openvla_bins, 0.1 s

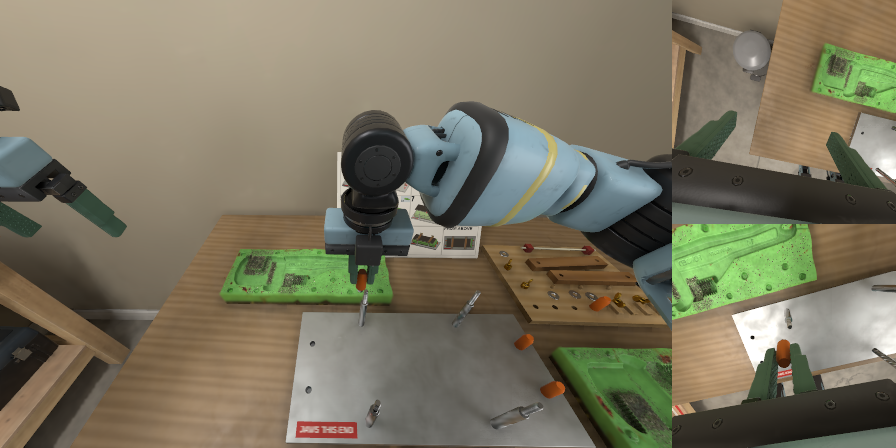R 43 84 369, 1 77 64, 100 1 -4, 16. L -363 4 305, -1 61 79, 100 0 1, 110. Base. Head 0 40. Camera 512, 0 -76 -64

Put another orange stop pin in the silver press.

113 142 134 128 127 127 1 128 128 128 128 128 128 255 128 128 128 128 128
